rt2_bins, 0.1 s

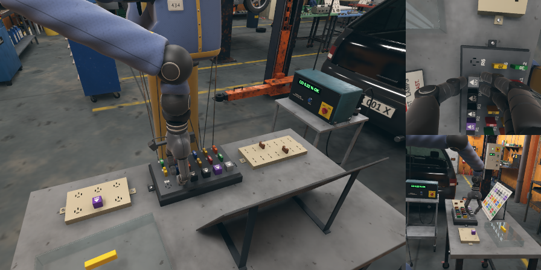R 726 -252 86, -2 -1 -100, -100 3 2, 28, tips 0 -26 176, 15 25 178, -15 25 178. Base. Camera 1257 -403 620, -75 33 -57, 40 92 0

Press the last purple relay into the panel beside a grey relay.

0 126 116 133 128 128 128 208 128 128 128 128 128 128 128 128 128 128 128 128
